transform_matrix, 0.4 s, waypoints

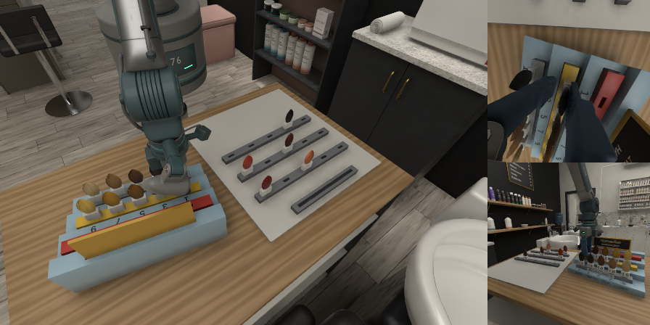R 615 -224 82, -1 1 -100, 97 -26 -1, 23. Base. Camera 954 -311 551, -52 40 -76, 59 80 2
matrix: 0.256 0.967 -0.005 0.615 0.967 -0.256 0.006 -0.224 0.004 -0.007 -1.000 0.082; gripper: 0.023
base: 0.000 0.000 0.000

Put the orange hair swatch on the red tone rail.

matrix: 0.257 0.966 -0.005 0.621 0.967 -0.257 0.005 -0.218 0.004 -0.006 -1.000 0.160
